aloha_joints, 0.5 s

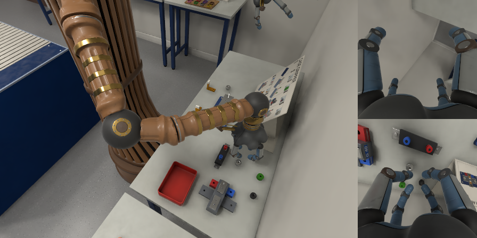R joints 47 58 -93 93 54 -83 -11, 711 -199 81, 12 3 -99, 51 85 9, 40, tips 0 -30 179, 30 0 179, 0 30 179, -30 0 179. L joints 86 76 -95 133 31 -94 95, 612 536 357, 52 49 -70, -40 -59 -70, 195, tips 0 110 179, 110 0 179, 0 -110 179, -110 0 179. Torso joints 506. Base. Camera 654 -721 845, -27 57 -78, 90 43 0
[1.506, 1.331, -1.653, 2.328, 0.540, -1.642, 1.651, 1.00, 0.000, 0.110, 0.179, 0.110, 0.000, 0.179, 0.000, -0.110, 0.179, -0.110, 0.000, 0.179, 0.820, 1.007, -1.624, 1.624, 0.937, -1.447, -0.196, 0.21, 0.000, -0.030, 0.179, 0.030, 0.000, 0.179, 0.000, 0.030, 0.179, -0.030, 0.000, 0.179, 0.506, 0.000, 0.000, 0.000]

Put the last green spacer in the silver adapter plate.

[1.508, 1.332, -1.651, 2.330, 0.542, -1.643, 1.651, 1.00, 0.000, 0.110, 0.179, 0.110, 0.000, 0.179, 0.000, -0.110, 0.179, -0.110, 0.000, 0.179, 0.708, 1.009, -1.513, 1.352, 0.891, -1.365, -0.066, 0.21, 0.000, -0.030, 0.179, 0.030, 0.000, 0.179, 0.000, 0.031, 0.179, -0.029, 0.000, 0.178, 0.505, 0.000, 0.000, 0.000]
